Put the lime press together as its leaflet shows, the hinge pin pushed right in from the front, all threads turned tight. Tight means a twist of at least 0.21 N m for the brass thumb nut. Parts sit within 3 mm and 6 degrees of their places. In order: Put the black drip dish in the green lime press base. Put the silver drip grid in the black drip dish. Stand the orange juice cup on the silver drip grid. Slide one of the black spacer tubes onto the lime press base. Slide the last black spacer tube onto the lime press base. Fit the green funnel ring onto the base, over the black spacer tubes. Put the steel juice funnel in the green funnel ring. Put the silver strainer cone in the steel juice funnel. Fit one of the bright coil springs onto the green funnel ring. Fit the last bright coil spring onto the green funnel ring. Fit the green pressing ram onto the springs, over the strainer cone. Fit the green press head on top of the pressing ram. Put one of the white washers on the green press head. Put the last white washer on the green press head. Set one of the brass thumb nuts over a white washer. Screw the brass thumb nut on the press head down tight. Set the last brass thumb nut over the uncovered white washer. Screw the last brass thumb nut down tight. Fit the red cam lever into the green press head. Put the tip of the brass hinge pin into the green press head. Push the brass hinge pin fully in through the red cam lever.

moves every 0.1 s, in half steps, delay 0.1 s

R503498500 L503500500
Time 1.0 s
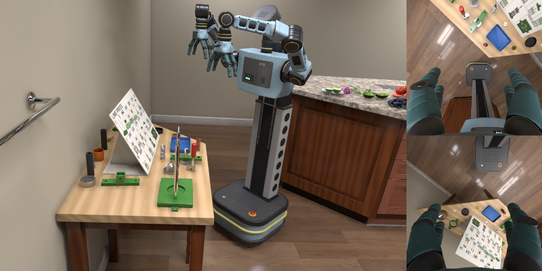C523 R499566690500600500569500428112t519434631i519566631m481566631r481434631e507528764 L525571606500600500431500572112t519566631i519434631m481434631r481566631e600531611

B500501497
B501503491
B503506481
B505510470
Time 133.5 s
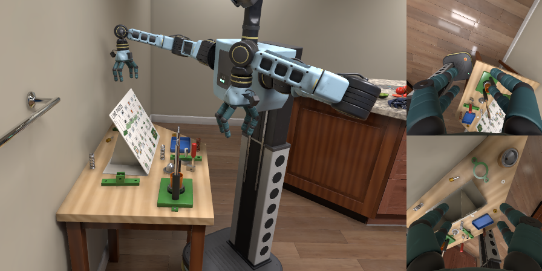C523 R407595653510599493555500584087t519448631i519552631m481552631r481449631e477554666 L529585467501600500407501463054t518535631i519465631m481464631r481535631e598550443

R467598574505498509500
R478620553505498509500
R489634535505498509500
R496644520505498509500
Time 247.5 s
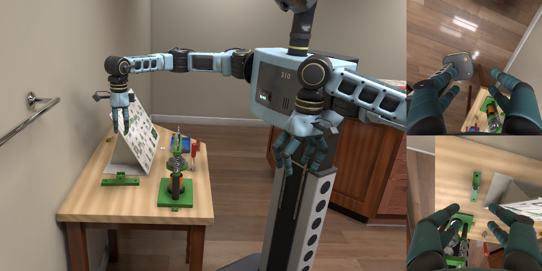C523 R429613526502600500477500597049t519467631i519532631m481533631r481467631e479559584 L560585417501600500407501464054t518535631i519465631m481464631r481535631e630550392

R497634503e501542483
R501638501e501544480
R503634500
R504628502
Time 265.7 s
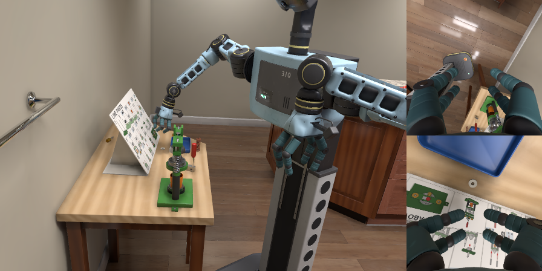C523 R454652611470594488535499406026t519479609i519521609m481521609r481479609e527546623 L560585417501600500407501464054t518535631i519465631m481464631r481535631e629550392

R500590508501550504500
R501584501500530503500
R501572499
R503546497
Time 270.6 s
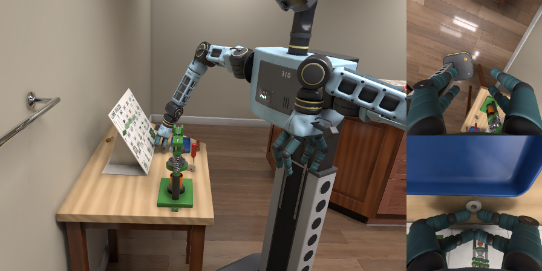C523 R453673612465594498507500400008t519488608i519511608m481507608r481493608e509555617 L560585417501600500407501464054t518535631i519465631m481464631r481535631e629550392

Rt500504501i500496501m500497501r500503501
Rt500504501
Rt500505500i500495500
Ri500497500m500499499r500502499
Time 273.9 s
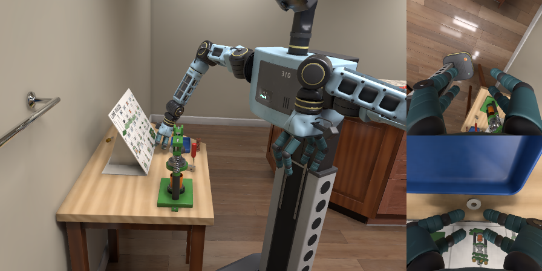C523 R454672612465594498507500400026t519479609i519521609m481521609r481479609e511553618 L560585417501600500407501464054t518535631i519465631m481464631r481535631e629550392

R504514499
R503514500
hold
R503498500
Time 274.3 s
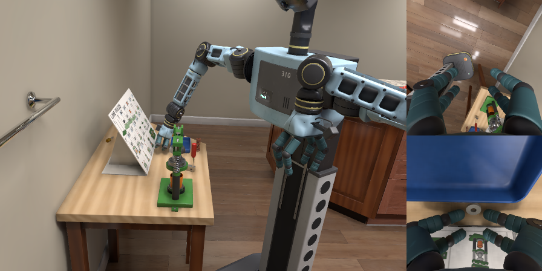C523 R455674612465594498507500400025t519479608i519521608m481521609r481479609e510555617 L560585417501600500407501464054t518535631i519465631m481464631r481535631e629550392

Rt500500501i500501501
hold
Rt500499501i500501501
Ri500501501
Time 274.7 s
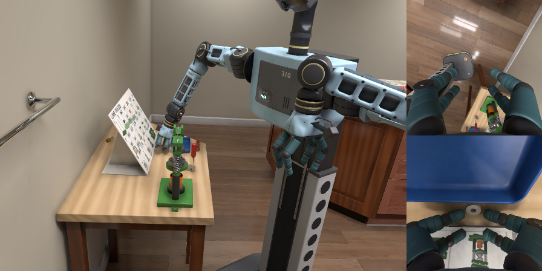C523 R455674612465594498507500400025t519480609i519521609m481521609r481479609e510555617 L560585417501600500407501464054t518535631i519465631m481464631r481535631e629550392

hold
Rt500502501i500498501m500497500r500503500
Rt500505500i500495500m500495500r500505500
Rt500505500m500495500r500505500
Rt500505500i500495500m500495500r500505500
Rt500505500i500495500m500495500r500505500
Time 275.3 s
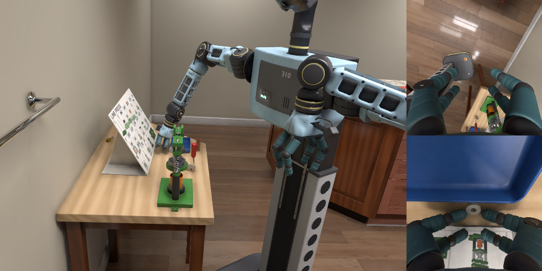C523 R455674612465594498507500400018t519483609i519517609m481517609r481483609e510554617 L560585417501600500407501464054t518535631i519465631m481464631r481535631e629550392

Rt500505500i500495500m500495500r500505500
Rt500500499i500501500m500495500r500505500
Rt500499500i500501500m500495500r500505500
Rm500495500r500505500
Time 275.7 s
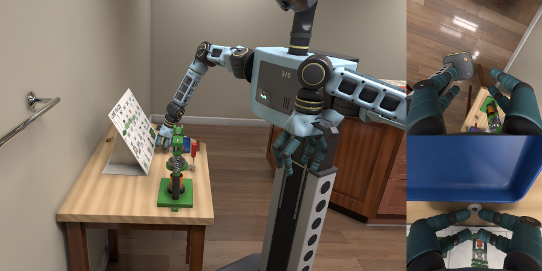C523 R455673612465594498507500400011t519487609i519514609m481512609r481489609e510554617 L560585417501600500407501464054t518535631i519465631m481464631r481535631e629550392

Rm500495500r500505500
Ri500499500m500499499r500501499
Rt500501499i500498499m500499498r500501498
hold
Rt500502499i500498499
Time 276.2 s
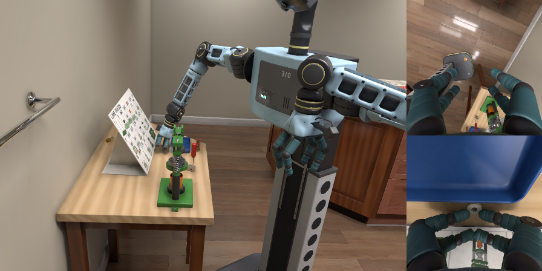C523 R455674612465594498507500400011t519487608i519513608m481507608r481493608e510554617 L560585417501600500407501464054t518535631i519465631m481464631r481535631e629550392

R501498501
R501496501
R500494500r500501500
R500492500
R501490499i500499500m500499500
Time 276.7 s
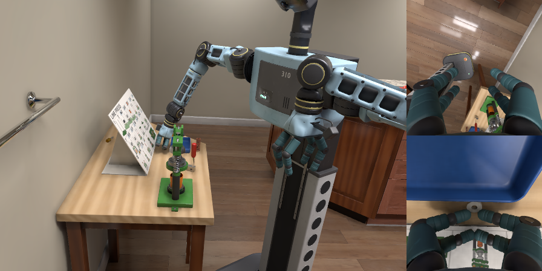C523 R455673612465594498507500400008t519488608i519513608m481507608r481493608e510554617 L560585417501600500407501464054t518535631i519465631m481464631r481535631e629550392

R503492500t500504501i500496501m500497501r500503501
hold
Rt500504501i500496501
Rt500505500i500495500
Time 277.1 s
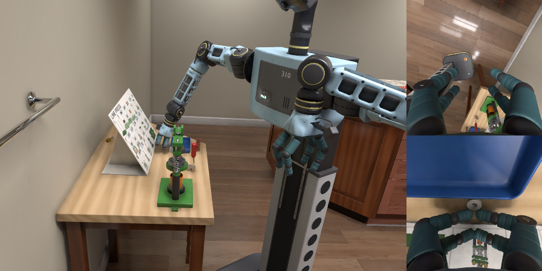C523 R455672612465594498507500400002t519492609i519509609m481507610r481494610e511554618 L560585417501600500407501464054t518535631i519465631m481464631r481535631e629550392

Ri500495500
Rt500500499i500499499m500497498r500503498
Rt500496499i500503499m500501498r500499498
Rt500490500i500509500m500508499r500492499
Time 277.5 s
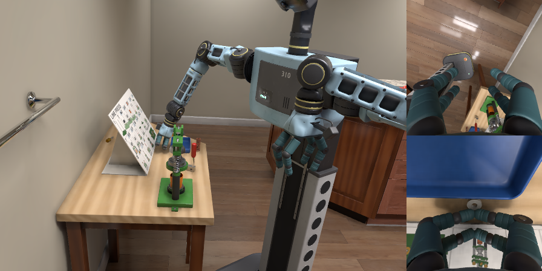C523 R455672612465594498507500400000t519493609i519507609m481507610r481494610e511554618 L560585417501600500407501464054t518535631i519465631m481464631r481535631e629550392

Rt500487500i500513500m500513499r500486499
Rt500489500i500511500m500512500r500487500
Rm500508500
Rt500498500
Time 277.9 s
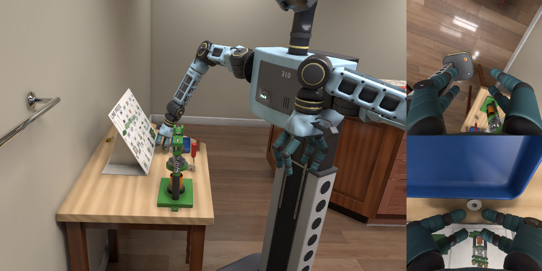C523 R455672612465594498507500400023t519480609i519519609m481518609r481481609e511554618 L560585417501600500407501464054t518535631i519465631m481464631r481535631e629550392

hold
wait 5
R503490500
R503484500
R503482500
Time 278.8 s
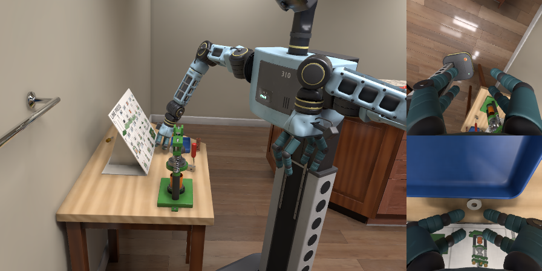C523 R455672612465594498507500400026t519479609i519521609m481521609r481479610e511554618 L560585417501600500407501464054t518535631i519465631m481464631r481535631e629550392

hold
hold
hold
hold
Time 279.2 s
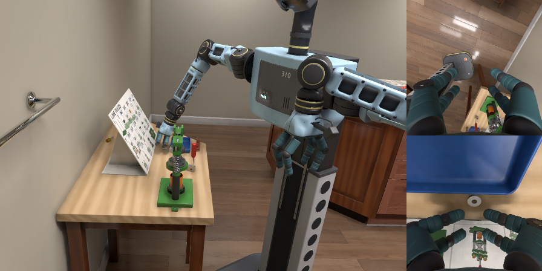C523 R455670612465594498507500400026t519479609i519521609m481521609r481479610e512552618 L560585417501600500407501464054t518535631i519465631m481464631r481535631e629550392

R503500500
R506504500
R507508499
R510510499
R508512500
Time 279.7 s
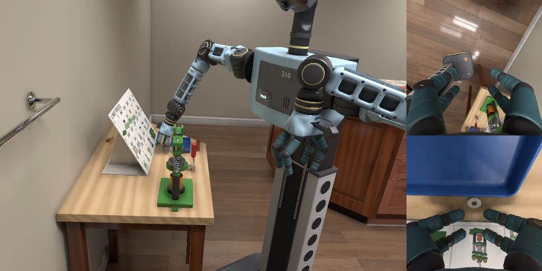C523 R455671612465594498507500400026t519479609i519521609m481521609r481479610e512553618 L560585417501600500407501464054t518535631i519465631m481464631r481535631e629550392

R507512499
R506514500
R503514500
R501514501
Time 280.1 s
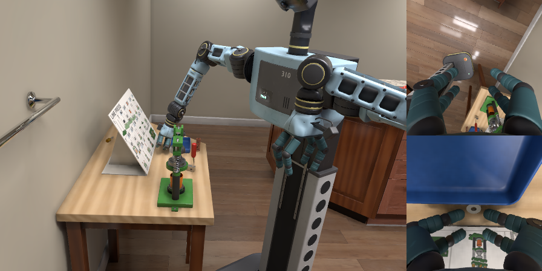C523 R456673612465594498507500400026t519479609i519521609m481521609r481479610e511554618 L560585417501600500407501464054t518535631i519465631m481464631r481535631e629550392

hold
R503498500
hold
hold
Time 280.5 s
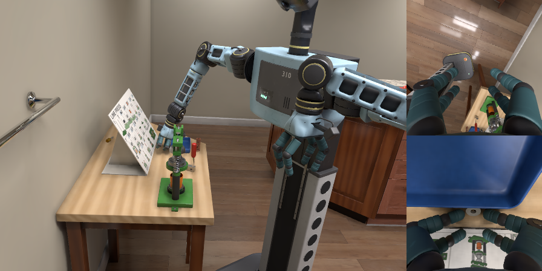C523 R457674612465594498507500400025t519479608i519520608m481521609r481479610e510555617 L560585416501600500407501464054t518535631i519465631m481464631r481535631e629550392

Ri500501501
Rt500499501i500501501
hold
Rt500505501i500496501m500495500r500505500
Rt500505500i500495500
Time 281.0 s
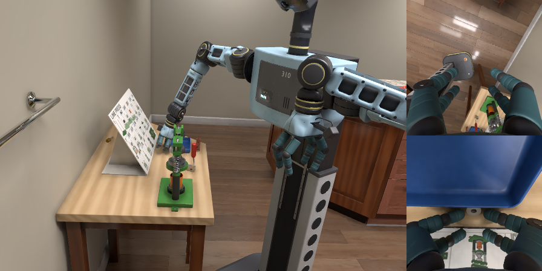C523 R456674612465594498507500400026t519479609i519521609m481521609r481479610e511554618 L560585417501600500407501464054t518535631i519465631m481464631r481535631e629550392

R500500500t500505500i500495500m500495500r500505500
Rt500505500i500495500m500495500r500505500
Rt500505500i500495500m500495500r500505500
Rt500500499i500499500m500495500r500505500
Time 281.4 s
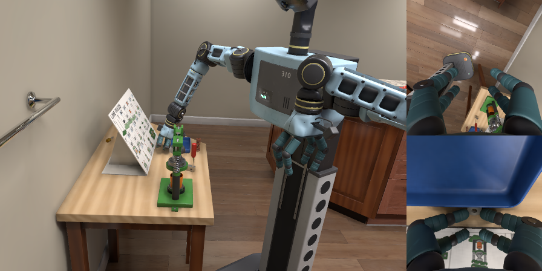C523 R456674612465594498507500400013t519486609i519515609m481514609r481485609e511554618 L560585417501600500407501464054t518535631i519465631m481464631r481535631e629550392

Rt500499500i500501500m500495500r500505500
Rm500495500r500505500
Rm500495499r500505499
Rm500495499r500505499
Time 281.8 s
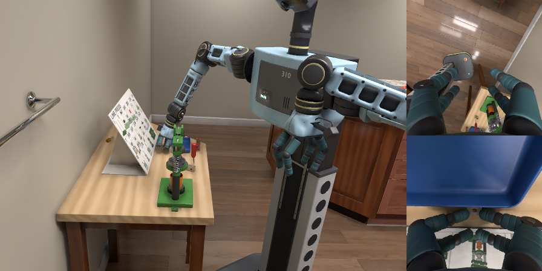C523 R456674612465594498507500400013t519486609i519515609m481509609r481491609e511554618 L560585417501600500407501464054t518535631i519465631m481464631r481535631e629550392

Rt500501499i500498499m500499498r500501498
Rm500500499r500500499
Rt500502499i500497499m500499499r500501499
R501498501
R501496501
R501494501
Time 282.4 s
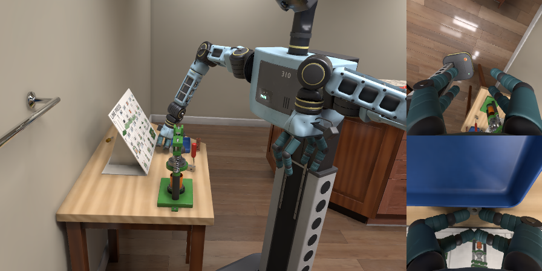C523 R456674612465594498507500400012t519486608i519514608m481507608r481493608e511554618 L560585417501600500407501464054t518535631i519465631m481464631r481535631e629550392

hold
R501492499
R501490499
hold
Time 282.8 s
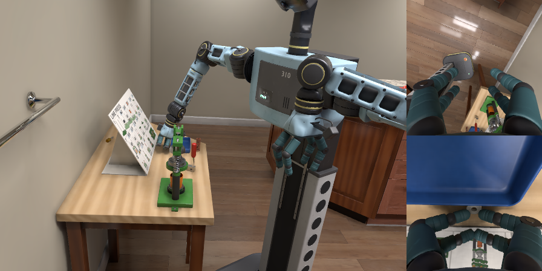C523 R456673612465594498507500400011t519487608i519514608m481507608r481493609e511554618 L560585417501600500407501464054t518535631i519465631m481464631r481535631e629550392

hold
hold
hold
R501504501
R501510501t500501500
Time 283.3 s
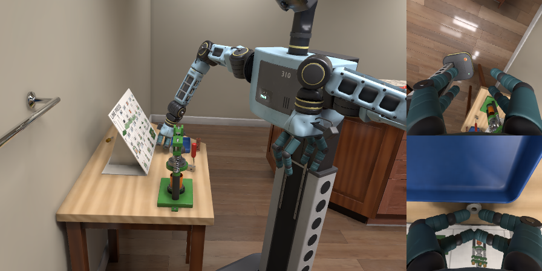C523 R456672612465594498507500400011t519487608i519514608m481507608r481493609e512553618 L560585417501600500407501464054t518535631i519465631m481464631r481535631e629550392

Ri500499500m500499500r500501500
Rt500499500i500501500m500501500r500499500
Rt500496500i500504500m500504500r500496500
Rt500494500i500506500m500506500r500494500
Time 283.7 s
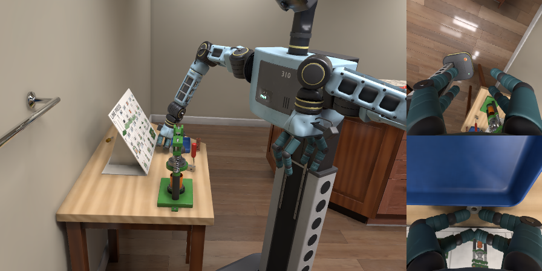C523 R456673612465594498507500400011t519487609i519514609m481507609r481493609e511554618 L560585417501600500407501464054t518535631i519465631m481464631r481535631e629550392

Rt500496500i500504500m500510500r500491500
Rt500499500i500501500r500492500
hold
hold
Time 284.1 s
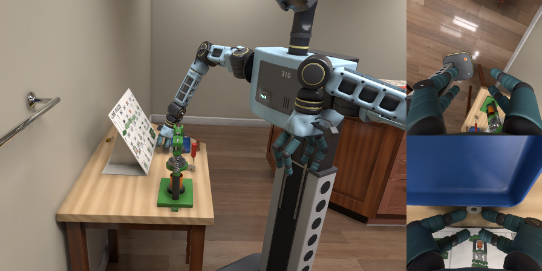C523 R456674612465594498507500400021t519482609i519518609m481516609r481485609e511554618 L560585417501600500407501464054t518535631i519465631m481464631r481535631e629550392

hold
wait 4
Rt500505500i500496500m500495500r500505500
hold
Rt500505500i500496500m500495500r500505500
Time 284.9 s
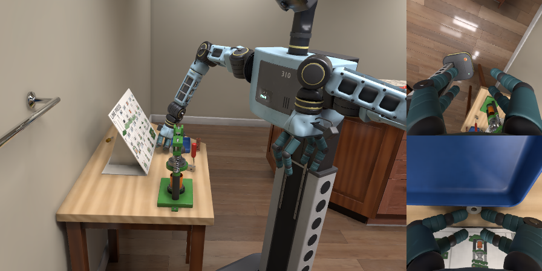C523 R456674612465594498507500400015t519485609i519516609m481516609r481484609e511554618 L560585417501600500407501464054t518535631i519465631m481464631r481535631e629550392

Rt500505500i500496500m500495500r500505500
Rt500505500i500496500m500495500r500505500
Rt500499500i500500501m500495500r500505500
Rt500499499i500500499m500495500r500505500
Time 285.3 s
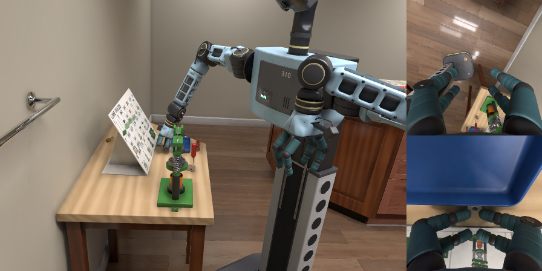C523 R456673612465594498507500400010t519488610i519515610m481510609r481490609e511554618 L560585417501600500407501464054t518535631i519465631m481464631r481535631e629550392

Ri500500499m500495500r500505500
Rt500501499i500498499m500500499r500500499
Rt500502499i500497499m500500499r500500499
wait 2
R503498500
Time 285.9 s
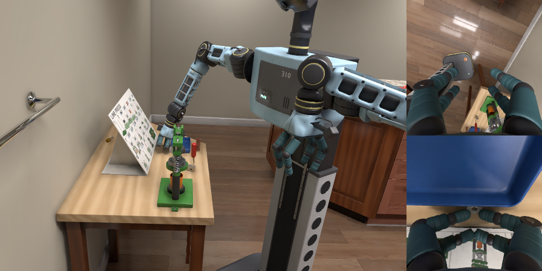C523 R456673612465594498507500400010t519488609i519514609m481507608r481493609e511554618 L560585417501600500407501464054t518535631i519465631m481464631r481535631e629550392

R503496500
R503494500
R500492500
R500490500
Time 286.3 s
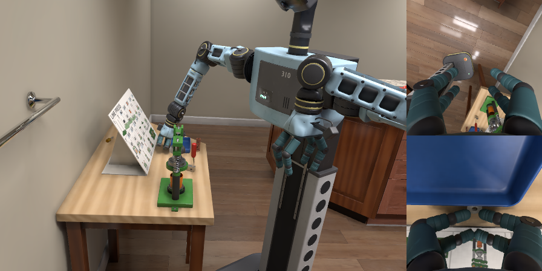C523 R456673612465594498507500400010t519488609i519514609m481507608r481493609e511554618 L560585417501600500407501464054t518535631i519465631m481464631r481535631e629550392

hold
hold
hold
hold
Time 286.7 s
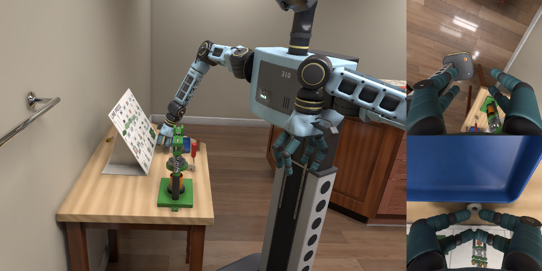C523 R456672612465594498507500400010t519488609i519514609m481507608r481493609e512553618 L560585417501600500407501464054t518535631i519465631m481464631r481535631e629550392

R503498500 L503498500
R503490500e501492501 L503490500e500492500
R503476500e500476500 L503476500e500476500
R501456499e501458501 L503458500e500460500
R503438500e506444503 L503440500e497448500
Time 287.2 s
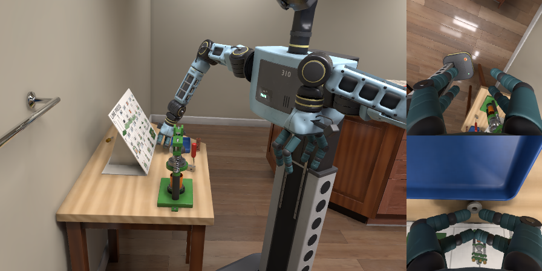C523 R456670612465594498507500400010t519488609i519514609m481507608r481493609e512552618 L560583417501600500407501464054t518535631i519465631m481464631r481535631e629549392

R501434499e507440505 L503436500e497444500
R501436501e506442503 L503438500e497444500
R500442500e501446501 L503444500e499446499
R501446501e500446500 L503446500e500448500
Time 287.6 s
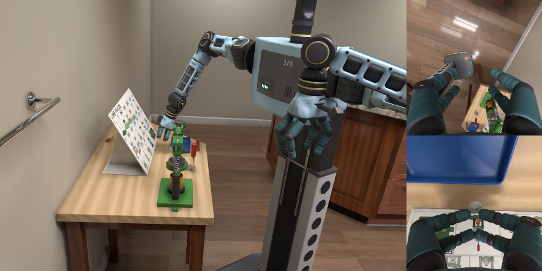C523 R456661612465594498507500400010t519488609i519514609m481507608r481493609e513544619 L560574417501600500407501464054t518535631i519465631m481464631r481535631e629541392

R503446500e500446500 L503446500e500448500
R503448500e499448499 L503448500e500448500
R503448500e499448499 L503448500e500448500
R503452500e496452498 L503454500e501448501
